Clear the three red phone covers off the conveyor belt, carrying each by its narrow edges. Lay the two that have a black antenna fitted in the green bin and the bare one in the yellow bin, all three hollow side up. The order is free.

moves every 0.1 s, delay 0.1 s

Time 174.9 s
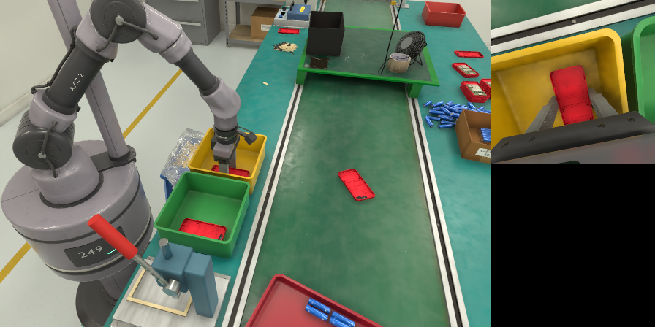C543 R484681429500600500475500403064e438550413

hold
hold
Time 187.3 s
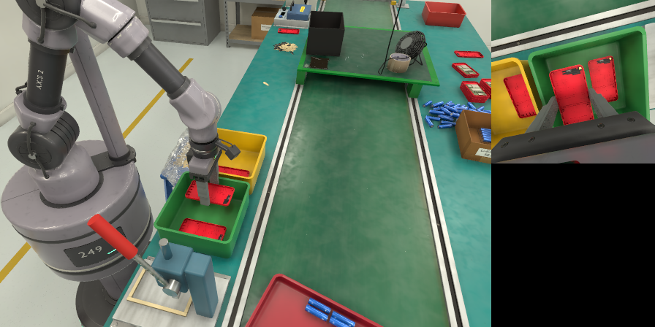C543 R474668395499600500475499403064e425539395

R500528500
R500521500
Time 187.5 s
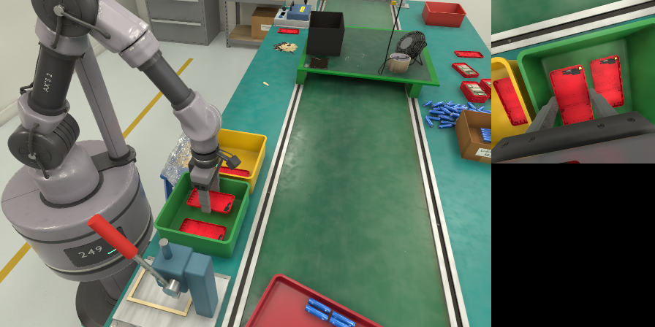C543 R474675395499600500475499403064e430542395

R500514500
R500508500
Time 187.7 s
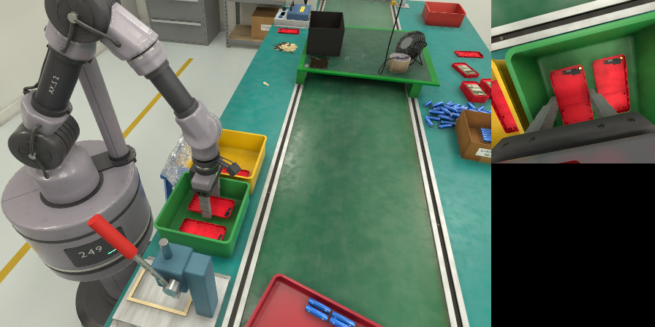C543 R473680395499600500475500403064e432544395

R500504500
hold
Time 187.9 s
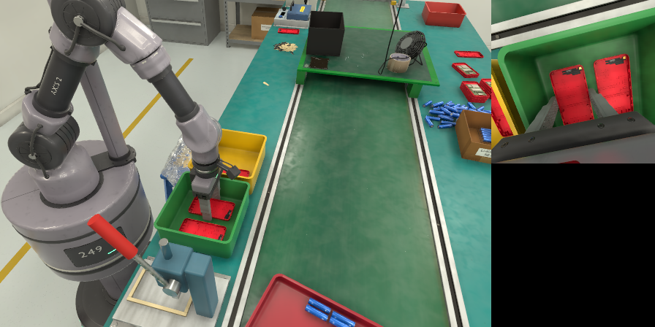C543 R474681395499600500475500403064e433544395

hold
hold
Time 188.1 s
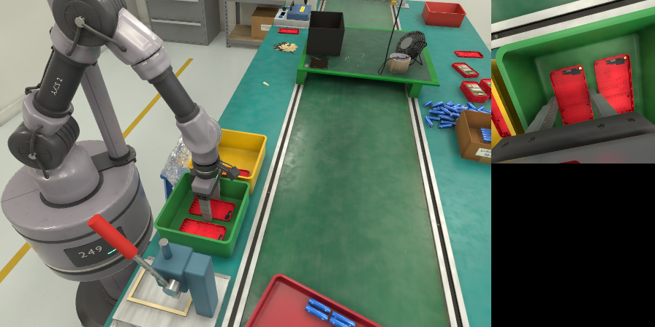C543 R473681395499600500475500403064e433544395

R500500500500500500510
R500500500500500500505
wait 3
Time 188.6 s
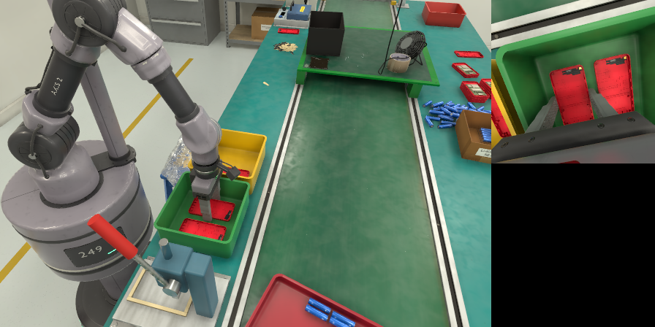C543 R473681395499600500475500403070e433544395

hold
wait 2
R500493500
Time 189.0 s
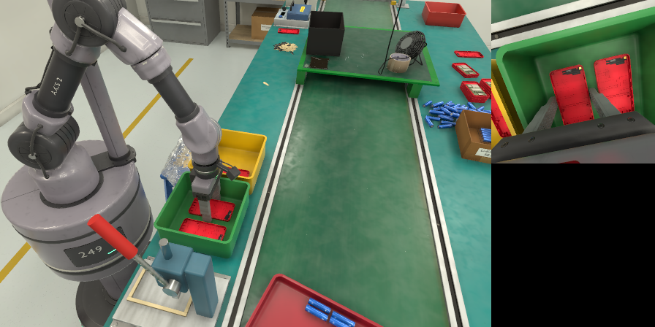C543 R473681395499600500475500403069e433544395

R500484500
R500471500
